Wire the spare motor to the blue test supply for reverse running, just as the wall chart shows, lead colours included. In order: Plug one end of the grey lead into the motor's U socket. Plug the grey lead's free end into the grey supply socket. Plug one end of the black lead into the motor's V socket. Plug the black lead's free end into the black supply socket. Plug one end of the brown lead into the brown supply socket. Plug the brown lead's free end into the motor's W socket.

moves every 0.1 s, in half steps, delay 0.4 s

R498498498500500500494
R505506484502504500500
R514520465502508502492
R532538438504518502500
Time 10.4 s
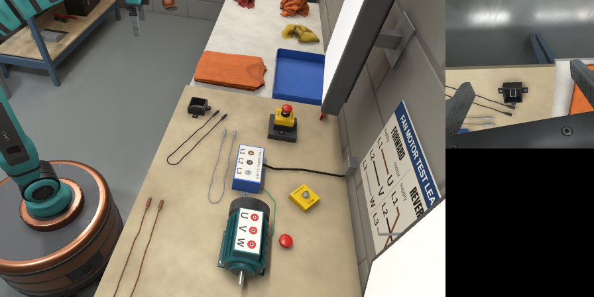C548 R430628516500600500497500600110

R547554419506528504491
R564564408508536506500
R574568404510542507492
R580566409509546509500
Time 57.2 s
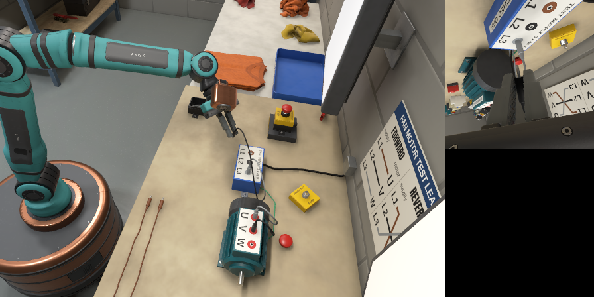C548 R520667420549562438582493557010

R517548487
R504526496
hold
R498500500
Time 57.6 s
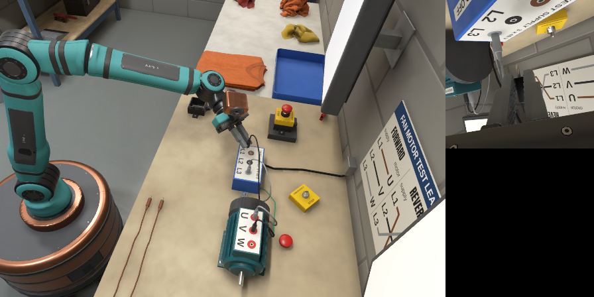C548 R532675415558544431576500565010

hold
hold
R500510500
R500520500
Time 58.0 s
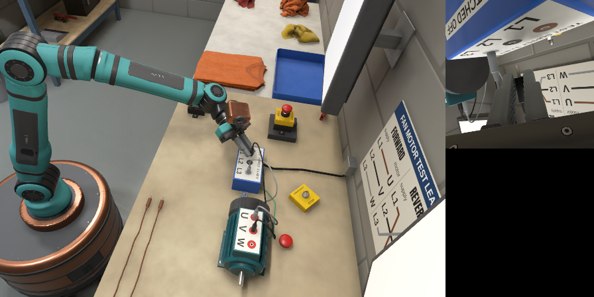C548 R533680414559542431576500565010

R500528498
R498528498
R498522500
R498520500
R498516500
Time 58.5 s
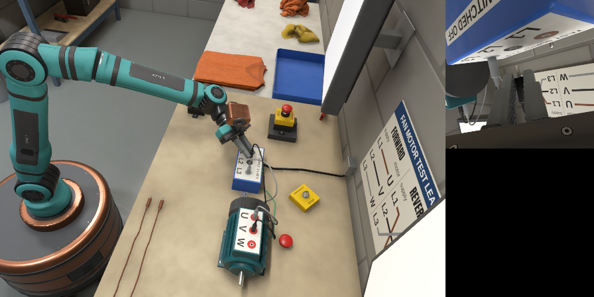C548 R534683414559542431576500565010

R498514500
hold
hold
hold
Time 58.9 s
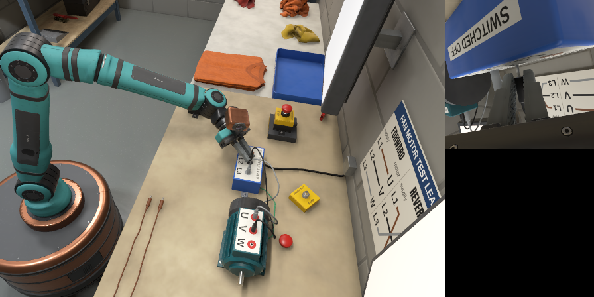C548 R534687414559542431576500565010

hold
R500498498500500500510
R500498498500500500507
hold
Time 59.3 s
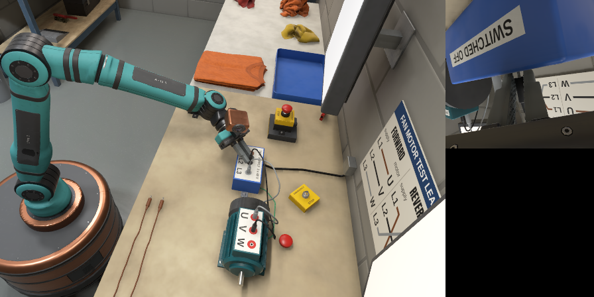C548 R533688414559542431576500565010

R498494498
R498484500
R498474500
R498474500
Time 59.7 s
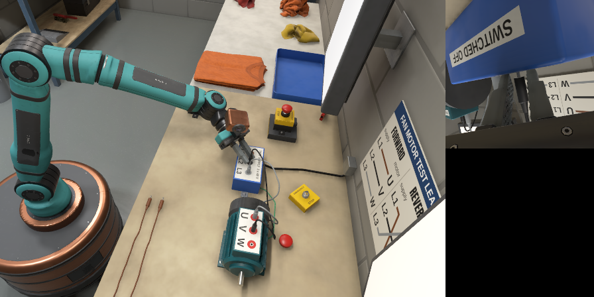C548 R534688414559542431576500565017

R498484500
hold
hold
R498498500500500500482
hold
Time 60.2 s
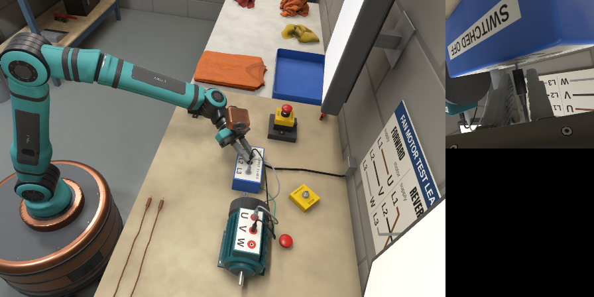C548 R534685414559542431576500565017

hold
hold
hold
R498504500
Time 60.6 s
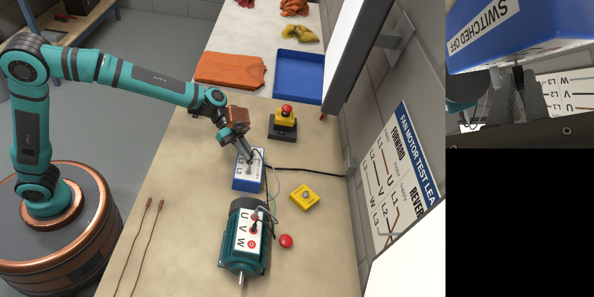C548 R534685414559542431576500565011

R498510500
R498518500
R498522500
hold
R500516500
hold
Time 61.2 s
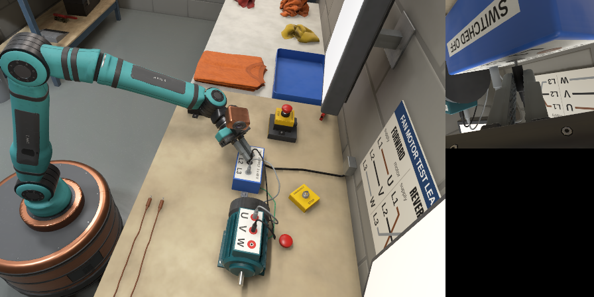C548 R534685414560541431576500565010

hold
R500506500
R500500500
R500496500
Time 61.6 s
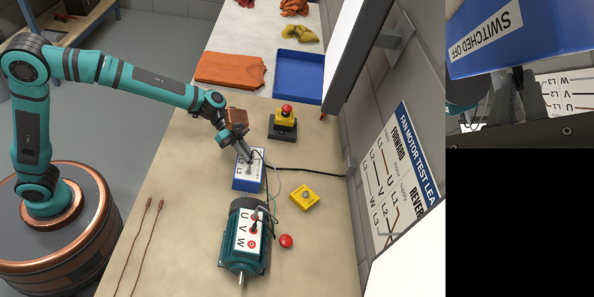C548 R534687414560540430576500565010

R498494500
hold
R498494500
hold
hold
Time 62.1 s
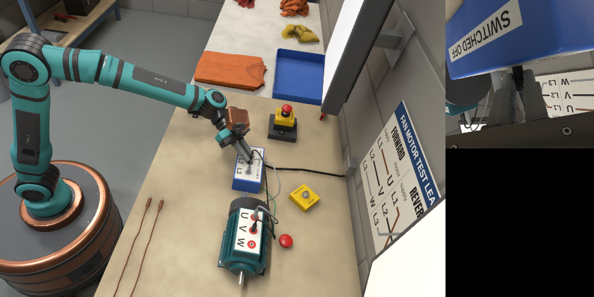C548 R534687414559542431576501565010

R498494500500500500511
hold
hold
hold
R489492509
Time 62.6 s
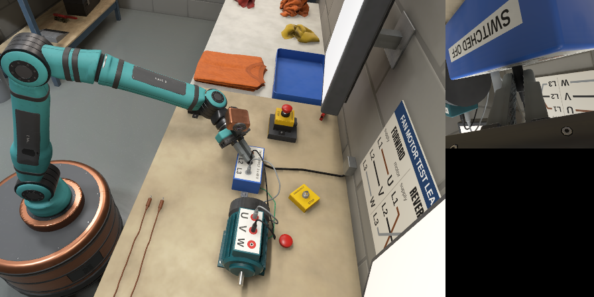C548 R534687414559542431576500565021

R472482526
R447468541506502500500
R425460546518508503500
R414460533530514508500
R415468519539518510500
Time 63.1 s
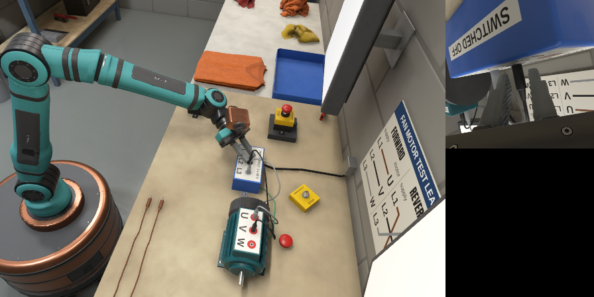C548 R532686415559542431576501565021

R420476499543518513500
R425482485545520513500
R425486475545520513509
R428490470545520513500
